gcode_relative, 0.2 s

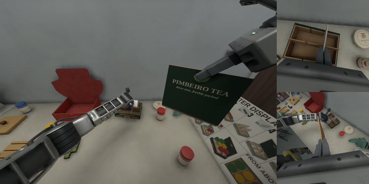R 337 -212 1256, 43 50 -75, 76 -65 0, 2. L 638 -29 880, 57 -17 -80, -28 -96 0, 2. Base. Camera 128 -11 1358, 82 -11 -56, -13 -99 0

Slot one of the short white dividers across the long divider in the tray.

T1 G91 G1 X0.0 Y0.0 Z0.0 A0.0 B0.0 C0.0 S0.0
T2 G91 G1 X0.4 Y-0.2 Z-4.1 A0.0 B0.0 C0.0 S0.0
